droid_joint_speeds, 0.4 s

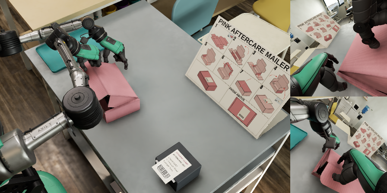R joints 107 9 -94 91 62 -88 92, 526 80 977, -1 1 -100, 99 -17 -1, 21, tips 15 22 125, 15 72 125, 6 43 74, -10 41 66, -22 39 59. L joints 71 27 -54 59 88 -63 -32, 654 105 878, -7 -20 -98, -63 77 -11, 47, tips 15 -5 124, 15 -89 125, 6 -43 74, -10 -41 65, -21 -39 59. Torso joints 228. Base. Camera 159 -769 1895, 38 50 -78, 80 -60 0

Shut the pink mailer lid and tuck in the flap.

[0.00, 0.00, 0.00, 0.00, 0.00, 0.00, 0.00, 0.79, -0.001, 0.001, -0.003, 0.000, 0.000, 0.000, 0.000, 0.000, 0.000, 0.000, 0.000, 0.000, 0.000, 0.000, 0.000, -0.03, 0.00, 0.00, 0.02, -0.01, 0.02, 0.00, 0.51, 0.000, 0.000, 0.000, 0.000, 0.000, 0.000, 0.000, 0.000, 0.000, 0.000, 0.000, 0.000, 0.000, 0.000, 0.000, 0.000, 0.000, 0.000, 0.000]
